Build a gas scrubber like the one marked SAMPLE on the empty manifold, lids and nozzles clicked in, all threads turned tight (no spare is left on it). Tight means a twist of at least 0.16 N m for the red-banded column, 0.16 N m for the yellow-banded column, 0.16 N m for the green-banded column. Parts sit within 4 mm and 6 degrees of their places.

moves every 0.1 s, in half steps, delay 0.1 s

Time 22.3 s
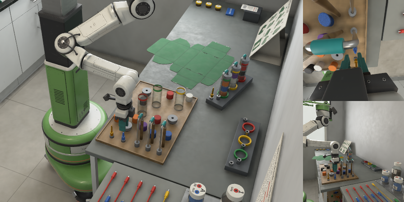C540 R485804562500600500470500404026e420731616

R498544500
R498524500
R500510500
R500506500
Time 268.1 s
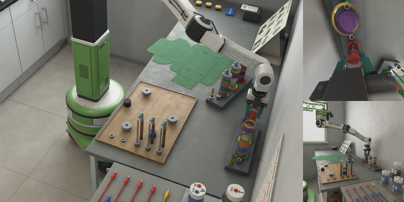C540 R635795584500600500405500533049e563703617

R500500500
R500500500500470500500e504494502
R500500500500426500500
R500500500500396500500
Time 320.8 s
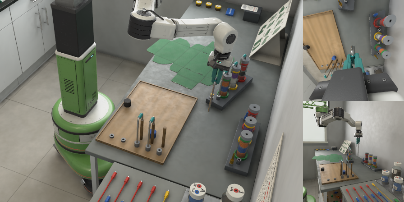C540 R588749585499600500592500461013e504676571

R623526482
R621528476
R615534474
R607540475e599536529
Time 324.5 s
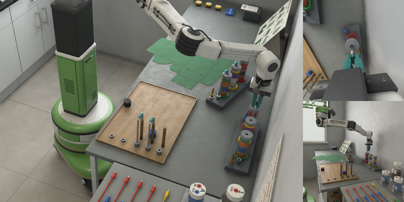C540 R633775578500600500593500463013e549696580

R500508500
R500504500
R500504500
R500506500
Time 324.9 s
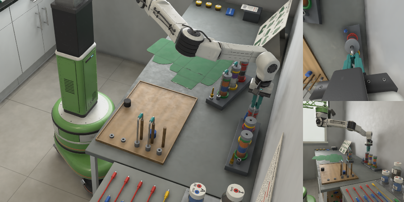C540 R633776578500600500593500463013e549697580

R500506500
R500506500
R500506500
R500508500
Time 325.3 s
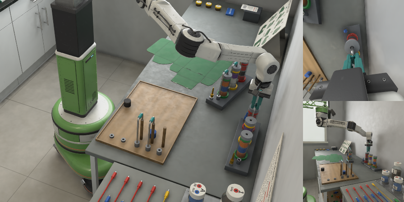C540 R633777578500600500593500463013e549698581

hold
hold
R498506498
hold
R498506500
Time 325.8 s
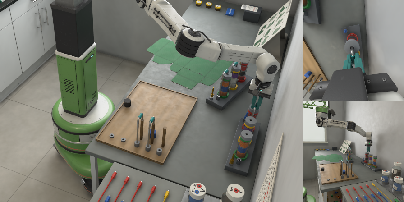C540 R633777578500600500593500463012e549698581

hold
hold
R500506502
R502506502
R502506500
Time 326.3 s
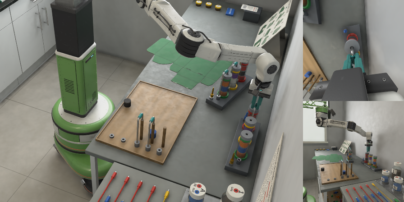C540 R633777578500600499593500463013e549698581

R500506496
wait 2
R500506496
R498506494
R496506494
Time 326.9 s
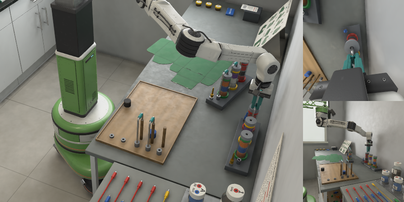C540 R633777578500600500593500464012e550698581

R494506496
hold
R496506498
R496506498
R494506500
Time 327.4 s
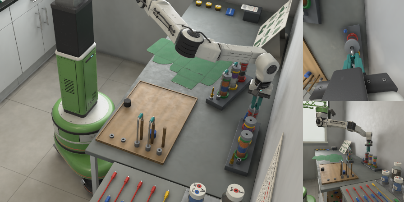C540 R633777578501600500593499463012e549698580

R496506502
R498506502
R500508502
R500508502
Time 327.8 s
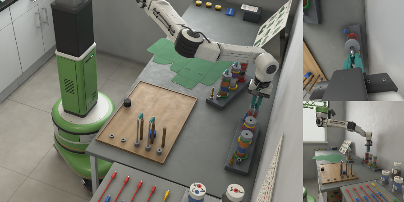C540 R633777578501600500593499463012e548698580

R502506504
R504506504
R504506502
R502508500
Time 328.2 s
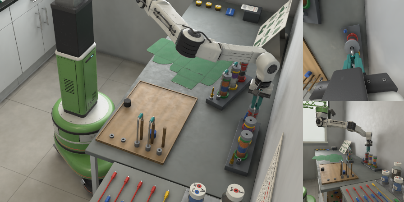C540 R633777578500600499593500463013e550698581

R504506498
hold
R506506498
R504506496
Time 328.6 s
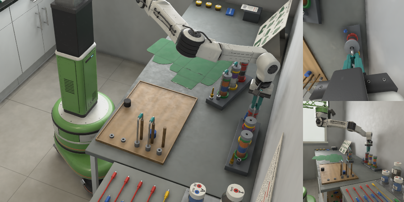C540 R633777578500600499593500464013e550699581

R504506494
hold
R502506494500500498500
R498506496500498498500
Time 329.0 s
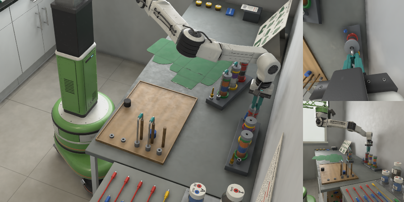C540 R634777578499600500593501464012e550699581

R496504498500494498500
R496506500498492498500
R494506502
R494506502500496500500
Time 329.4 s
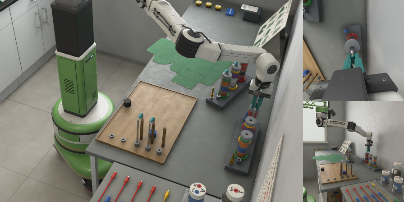C540 R633777578501600499595499468013e549699581

R496506502
R496506504500500502500
R496508502500504500500
hold
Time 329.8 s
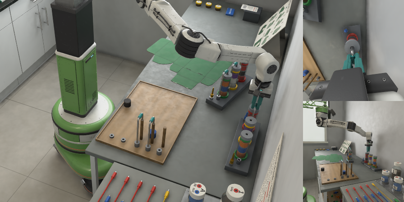C540 R633777578501600499595499468012e549699580

R492508500
hold
R492508500
R492508500
R488508500
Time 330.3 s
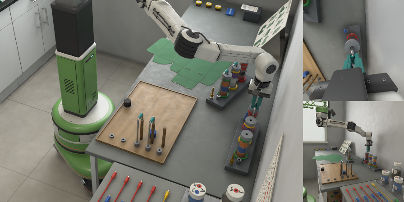C540 R633777578502600499594498466012e548699580

R488508502
R486508504
R488508504
R494508502502500504500
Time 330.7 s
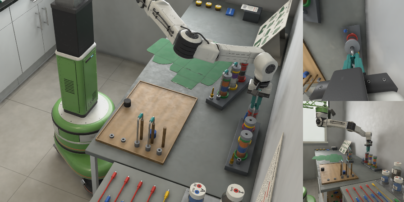C540 R633777578503600499594497466013e547699580

R498506500500504504500
R500502502500506504500
R500502500500508502500
R496502500500508502500
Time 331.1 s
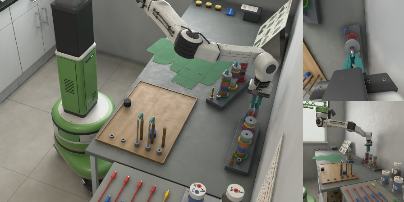C540 R633777578501600499593498463013e548699580

R494504500
R496506500
R498508500
hold
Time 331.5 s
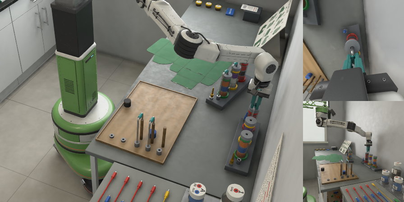C540 R633777578501600499592498461013e548699580

hold
R498508500
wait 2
R498506502
R496506504
hold
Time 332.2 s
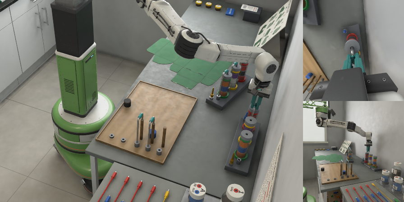C540 R633777578501600498592498460012e548699580

R498506504
R500506506
hold
R500508508502498500500
R502508510
R504506512
R506506512
R508508514
R507506516
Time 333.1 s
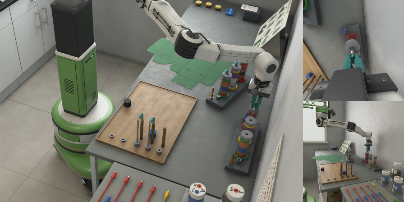C540 R633777578501600498592498461013e548700580

R508506512502500500500
R504506508
R502506506
R500506504500498500500
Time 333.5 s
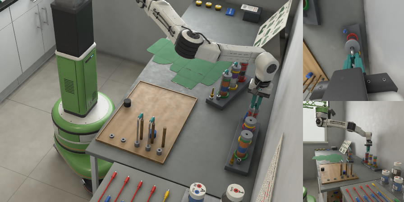C540 R633777578500600498592499461013e549700580

R500502502500496500500
R498500502
R498500500
R498502498
